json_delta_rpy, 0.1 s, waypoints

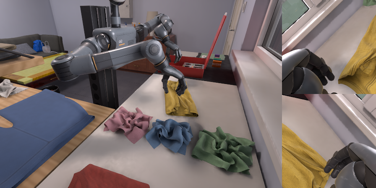R 543 -245 878, 0 1 -100, 86 51 1, 35, tips 16 21 124, 26 72 125, 6 73 124, -15 73 121. L 409 145 904, 8 -1 -100, -99 11 -8, 24, tips 17 -28 123, 25 -68 124, 6 -69 124, -15 -69 121. Base. Camera 727 -876 1199, -43 77 -47, 87 49 0

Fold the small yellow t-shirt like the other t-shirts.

{"right": {"position": {"x": -0.7, "y": 0.4, "z": 0.5}, "grip": 0.37, "thumb": {"thumb_x": 0.1, "thumb_y": -0.3, "thumb_z": 0.0}, "index": {"index_x": -0.2, "index_y": 0.1, "index_z": 0.0}, "middle": {"middle_x": 0.0, "middle_y": 0.1, "middle_z": 0.0}, "ring": {"ring_x": 0.2, "ring_y": 0.1, "ring_z": 0.0}}, "left": {"position": {"x": 3.8, "y": -20.5, "z": -8.6}, "rotation": {"roll": -0.8, "pitch": -3.3, "yaw": -1.4}, "grip": 0.21, "thumb": {"thumb_x": 0.0, "thumb_y": -4.7, "thumb_z": -0.1}, "index": {"index_x": 0.0, "index_y": 2.3, "index_z": 0.1}, "middle": {"middle_x": 0.0, "middle_y": 1.0, "middle_z": 1.0}, "ring": {"ring_x": -0.1, "ring_y": 0.4, "ring_z": 0.0}}, "base": {"forward": -0.6, "left": 0.0, "turn_left": 0.0}}
